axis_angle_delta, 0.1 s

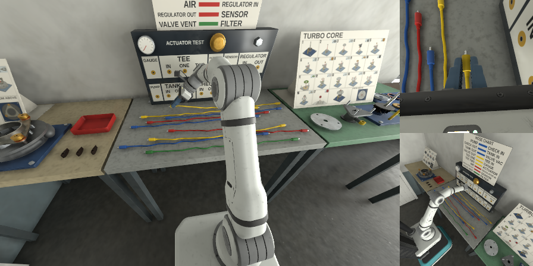R 662 193 883, 3 69 -72, 100 -4 0, 12. Base. Camera 5 139 1278, 72 -10 -69, -14 -99 0

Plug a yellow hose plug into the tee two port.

position: -1.6 -1.3 3.7; rotation: 0.00 0.01 -1.00 7.0; gripper: 0.0
